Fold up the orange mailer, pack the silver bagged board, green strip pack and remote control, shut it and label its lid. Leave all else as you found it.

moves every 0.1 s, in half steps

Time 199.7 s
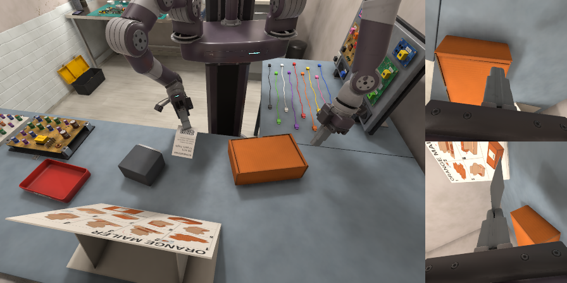C549 R480627377532527409506595530000e446554395 L584628358474596486511489401000e590512399

R635496484500480498500
R635496482500480500500e700472496 Le500502500
R631494484498482500500e677464530 L500498502
R628494488500482500500
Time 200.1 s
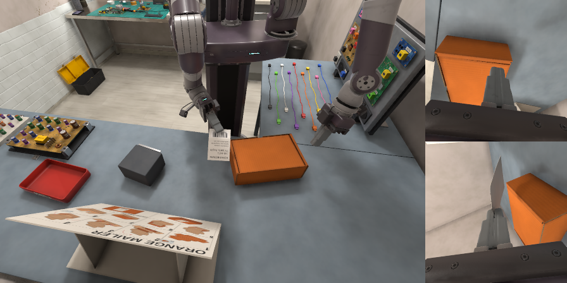C549 R508626373545526414502595530000e488550393 L584628358474596486511489401000e590512399

R626494488500480500500
R626496488500480500500
R622496490502480500500
R596496493502484500500
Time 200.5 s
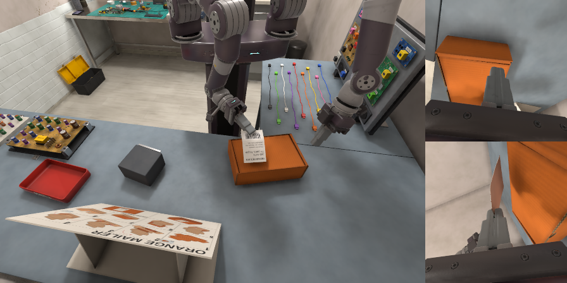C549 R536626370556527422498595531000e512544401 L585628358474596486511489401000e590512399

R546496499
hold
hold
hold
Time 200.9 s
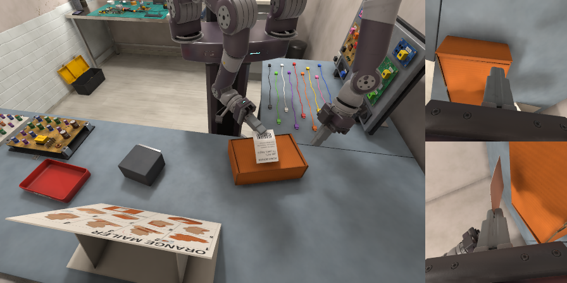C549 R542626370559527424496595531000e516542403 L584628358474596486511489401000e590512399

hold
hold
R496500502
R494500502
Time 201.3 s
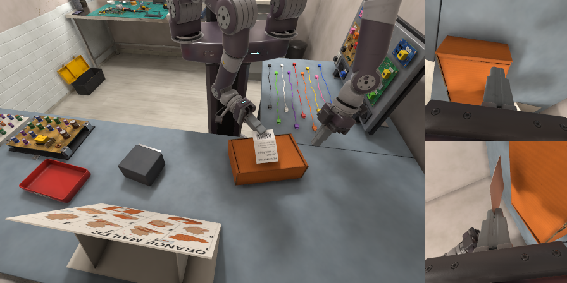C549 R541626370559527424496595531000e515543403 L585628358474596486511489401000e590512399

hold
hold
hold
R500518510492500498500 L458500493496502508500
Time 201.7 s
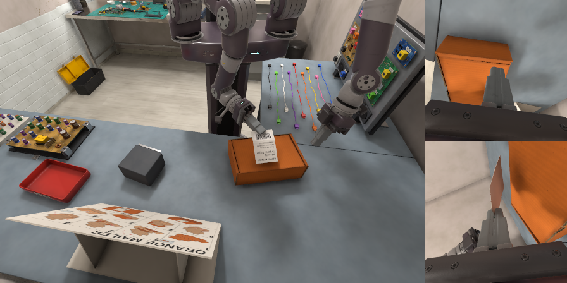C549 R541626370559526424497595530000e515543403 L584628358473595486511488401000e590512399

R501538516484500497500 L414504485494502514500
R499540516484500499500 L394506485496502510500
R496532512490500500500 L388508486498500504500
R496528510 L390514490
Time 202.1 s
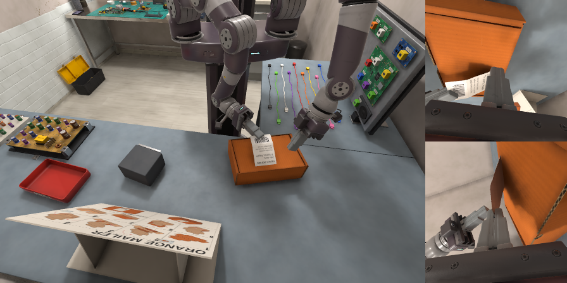C549 R541635373559519422497598521000e517556404 L561630354468593484511487402000e579514396

R498528510498500500500 L394520493
R498524510 L410528493
R498518510 L428534494
R500510506 L454536497
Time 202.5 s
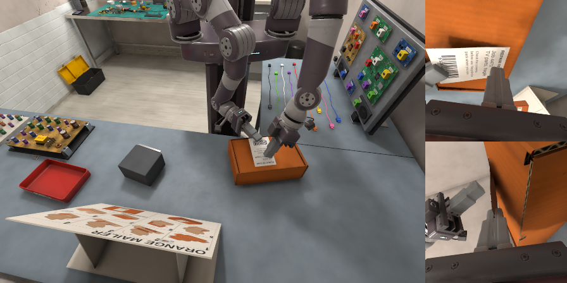C549 R541640374559518421497598520000e518563406 L543637352467593484511487402000e565520393

L476536499
L492530502
L498522502
L498510502
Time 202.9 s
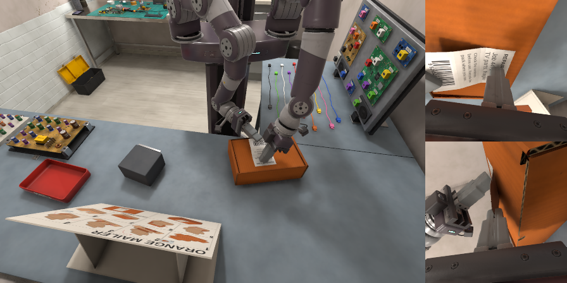C549 R541640374559518421497598521000e518563406 L542642352467593483511486402000e563526391

L498506502
hold
hold
R498498502500500500514 L498506500
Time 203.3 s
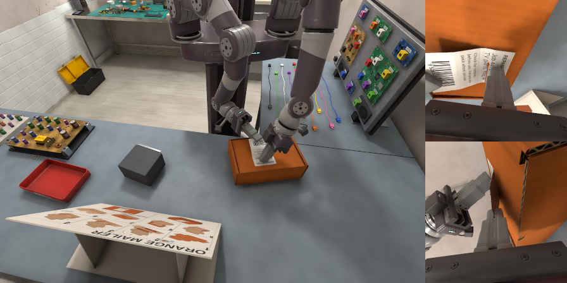C549 R541640374559518421497598521000e518563406 L541642352467593483511486402000e563526391

R498496504500498498500 L498508500
R490496512500488498500
R479496519500478496500
R467494527502472494500
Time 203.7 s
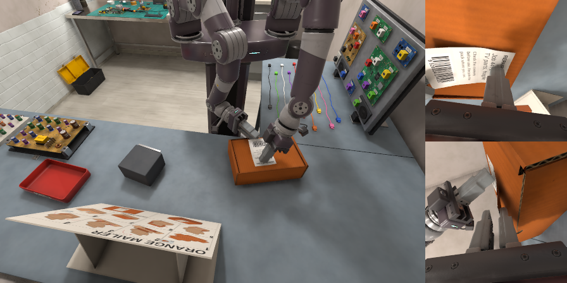C549 R538639378568517428497598521014e512564402 L542642352467593483511486402000e563526391

R457490529506470494500 L498508502
R439482518512470494500
R420474507520472495500 L498506502500500498500
R400466495530478497500 L500498508506500488500
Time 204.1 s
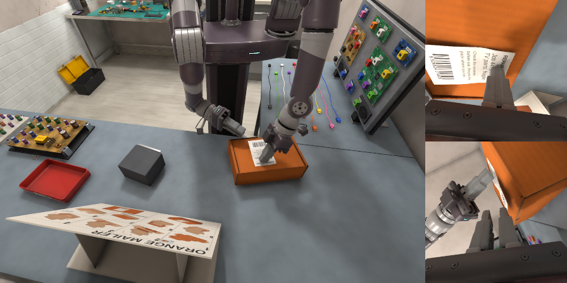C549 R524635380581522446497594533014e483559392 L542642352469594484511487401000e563526391

R388462484538486499500 L501488516513498478500
R385462478544498505500 L501488542513496474500
R387464474548508512500 L500496564511498474500
R397466475549514518500 L498510550507500484500
